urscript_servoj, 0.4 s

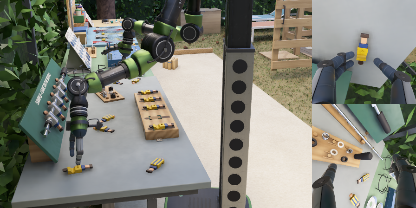R joints 14 -4 105 13 -95 12, 541 -299 996, 70 -12 -71, 60 -45 66, 126, tips 0 -75 146, 12 74 147, -12 74 147. L joints 36 19 59 -41 -68 -84, 478 581 881, 14 6 -99, -43 90 -1, 45, tips 0 32 146, 12 -31 147, -12 -31 147. Torso joints 810. Base. Camera 50 1741 1514, 11 -93 -35, -99 -11 -3
servoj([0.2424, -0.0688, 1.8247, 0.2342, -1.6498, 0.2158]) # right
rq_move(0) # right
set_thumb([0.000, -0.075, 0.146]) # right
set_index([0.012, 0.074, 0.147]) # right
set_middle([-0.012, 0.074, 0.147]) # right
servoj([0.6202, 0.3338, 1.0296, -0.7171, -1.1841, -1.4661]) # left
rq_move(163) # left
set_thumb([0.000, 0.032, 0.146]) # left
set_index([0.012, -0.031, 0.147]) # left
set_middle([-0.012, -0.031, 0.147]) # left
set_torso([0.810])
set_base([0.000, 0.000, 0.0000])

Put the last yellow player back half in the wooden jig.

servoj([0.6197, 0.3412, 0.9981, -0.7292, -1.1601, -1.4451]) # left
rq_move(162) # left
set_middle([-0.012, -0.032, 0.147]) # left
set_base([0.000, 0.000, 0.0001])
